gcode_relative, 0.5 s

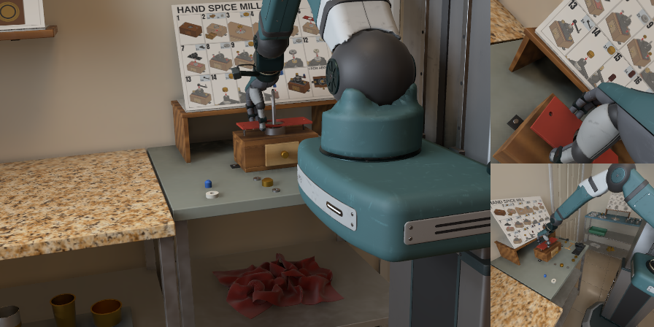R 42 -674 949, -4 0 -100, 0 -100 0, 61, tips 15 8 124, 21 84 125, 4 84 125. Base. Camera 418 753 1273, -22 -93 -28, -97 24 -5

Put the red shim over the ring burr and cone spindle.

G91 G1 X0.5 Y-1.8 Z-3.1 A0.0 B0.1 C0.4 S45.7
